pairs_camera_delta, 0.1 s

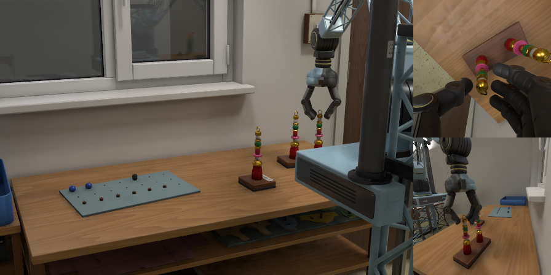R 430 -93 2010, 0 97 26, -96 -8 29, 28, tips 0 -27 176, 30 25 178, 0 25 178, -30 25 178. Base. Camera 629, 0 -97 -26

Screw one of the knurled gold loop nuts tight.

position x=+1 y=+0 z=+0 rotation rx=+0.2 ry=-22.7 rz=-5.8 grip=-1 thumb thumb_x=+0 thumb_y=+0 thumb_z=+0 index index_x=+0 index_y=+0 index_z=+0 middle middle_x=+0 middle_y=+0 middle_z=+0 ring ring_x=+0 ring_y=-1 ring_z=+0 | base forward=+0 left=+0 turn_left=+0.0
